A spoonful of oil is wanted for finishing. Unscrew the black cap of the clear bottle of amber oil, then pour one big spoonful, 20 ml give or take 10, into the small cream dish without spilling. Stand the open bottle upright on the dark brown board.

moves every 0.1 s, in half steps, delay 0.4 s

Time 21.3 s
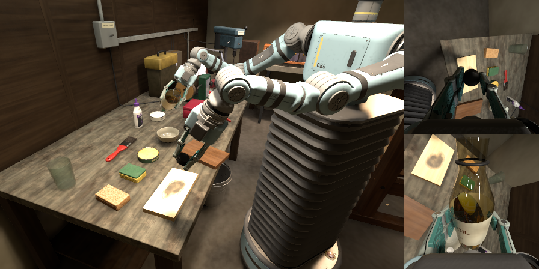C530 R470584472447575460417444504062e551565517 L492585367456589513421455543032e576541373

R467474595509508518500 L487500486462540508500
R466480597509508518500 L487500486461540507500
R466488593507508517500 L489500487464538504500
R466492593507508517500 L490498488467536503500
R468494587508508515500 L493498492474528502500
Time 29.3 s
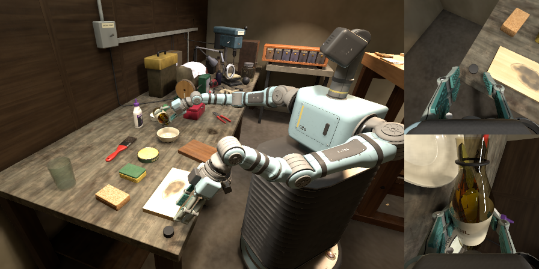C530 R448634530413549492452414483062e558607538 L492626361446584490483500599050e576603379

hold
hold
hold
hold
R501496498502500501500
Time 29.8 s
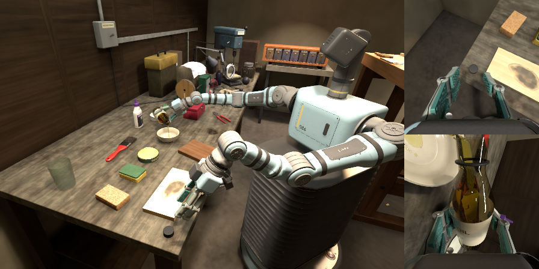C530 R448634530413549493452414483062e558607538 L492623361446584491483500599050e575602378

hold
R503498499
hold
hold
hold
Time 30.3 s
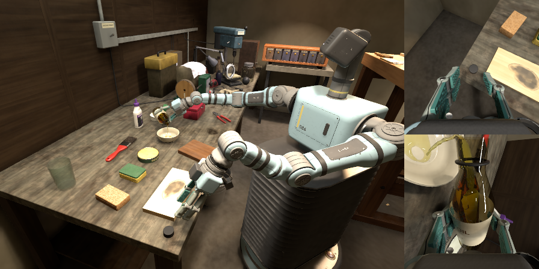C530 R448633530413549493453414483062e558607538 L492623361446584491483500599050e575602378

hold
hold
hold
hold
hold
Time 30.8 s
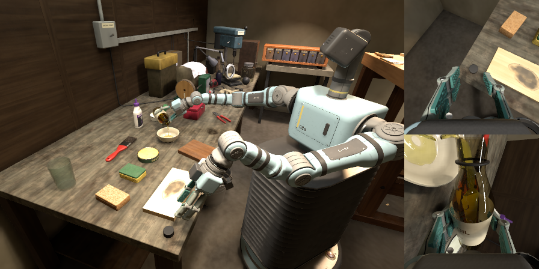C530 R448633530413549493453414482062e558607538 L492623361446584491483500599050e575602378

hold
hold
hold
hold
hold
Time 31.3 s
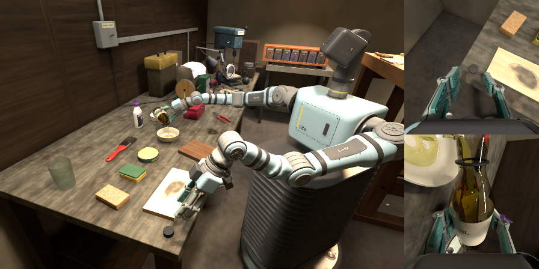C530 R448633530413549493453414482062e558607538 L492623361446584491483500599050e575602378

R500498500496500498500
R501500498493500496500
R501502498487500495500
R503504499483500494500
R503500499480500490500
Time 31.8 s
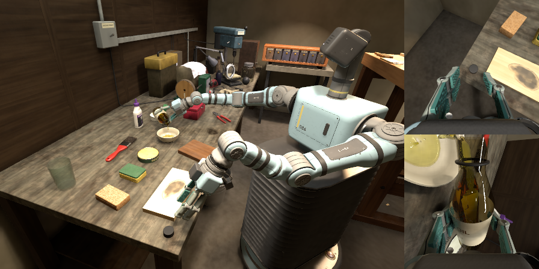C530 R448633530413549493453414482062e558607538 L492623361446584491483500599050e575602378

R503492495478500486500
R506478488477500484500
R510462480478498482500
R513440471479496480500
R517424464478494477500
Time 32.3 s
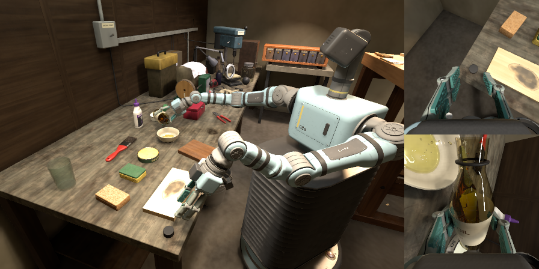C530 R448634530416553486448415493062e557607537 L492623361446584491483500599050e575602378

R520416456479492476500
R524416454480490474500
R528426449478488473500
R534440448477488475500
R540458449477488475500
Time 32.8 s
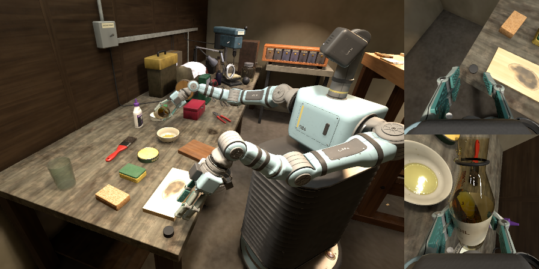C530 R451623524427563473433426509062e551602535 L492623361446584490483500599050e575602378

R547472448477486475500
R552480448475486474500
R554484444475484474500
R555486445475484474500
R553486446474484476500
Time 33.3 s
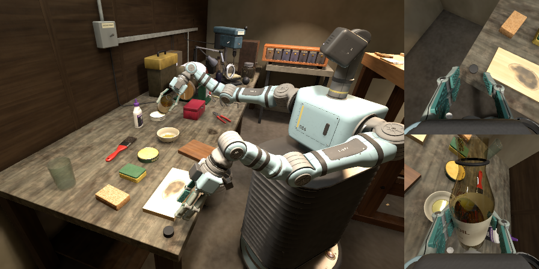C530 R459607512447571453417447515062e541594526 L492623361446584490483500599050e575602378

R555486445473482477500
R554486447475482478500
R557486446473480477500
R554486447473480479500
R553492449473482482500
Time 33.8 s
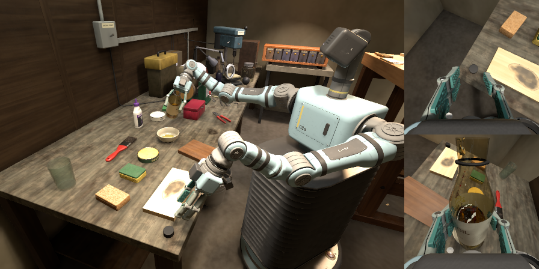C530 R472603498470567432405470512062e540594525 L492623361446584491483500599050e575602378

R553502453475484483500
R552522460478484486500
R551542466481486488500
R549564471487490491500
R545576478490492493500
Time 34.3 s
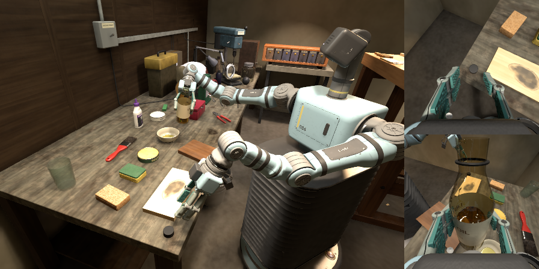C530 R485599484493552415401489502062e542598526 L492623361446584491483500599050e575602378

R543580482492494494500
R540574484494494495500
R532558490497496496500
R523542494499496497500
R513520497
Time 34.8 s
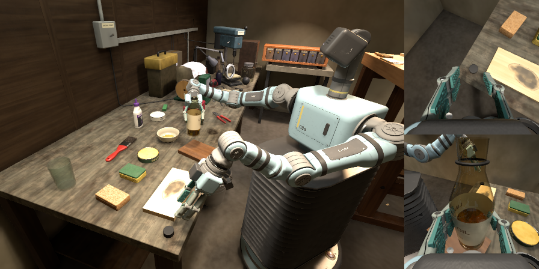C530 R497611475506538408400497493062e552605534 L492623361446584491483500599050e575602378

hold
R501500498500500500500
hold
R500500500
R502508501
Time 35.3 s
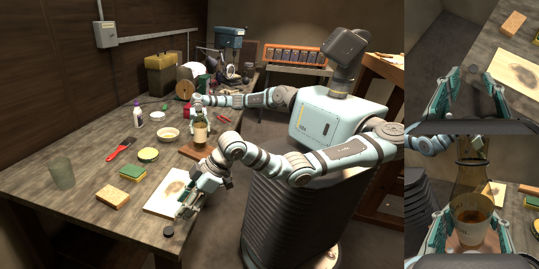C530 R504625472510534407401500489062e558610537 L492623361446584491483500599050e575602378

R500518500
R500522500
R500518500
R503514499
R501508498
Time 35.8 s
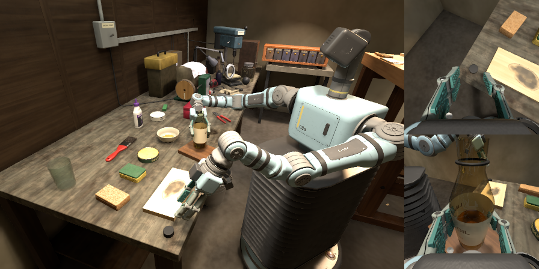C530 R504626472510534407401500489062e558610536 L492623361446584491483500599050e575602378

R500504500
hold
hold
R500502500500500500537
hold
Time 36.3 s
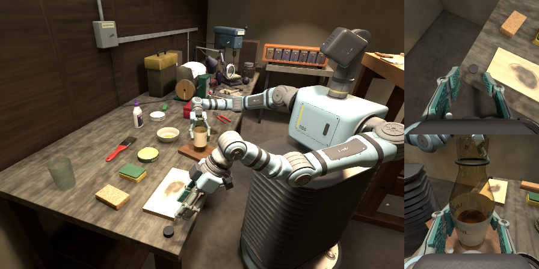C530 R504630472510534407401500489062e558613535 L492623361446584491483500599050e575602378

hold
hold
hold
hold
hold
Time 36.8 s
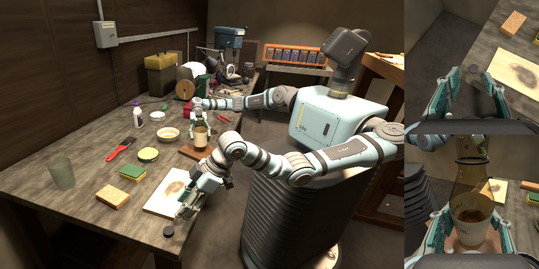C530 R504630472510534407401500489073e558613535 L492623361446584491483500599050e575602378

R500500500
hold
hold
hold
R499494515
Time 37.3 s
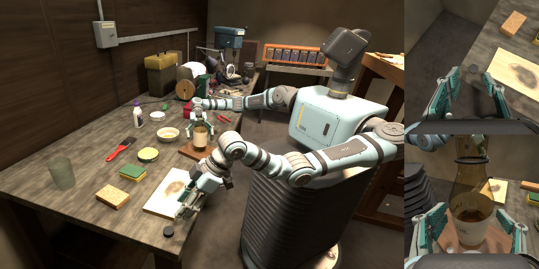C530 R504630472510534407401500489100e558613535 L492623361446584491483500599050e575602378

R497488532
R495480554
R493474566 L502500501
R492472572
R494474569
